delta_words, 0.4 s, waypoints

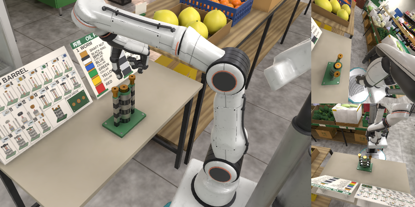R -58 606 835, 0 100 0, 87 0 49, 38, tips 21 26 177, 21 108 178, 9 62 105, -14 57 94, -30 56 84. Base. Camera 959, 4 67 74, 100 -6 0

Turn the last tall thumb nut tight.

done
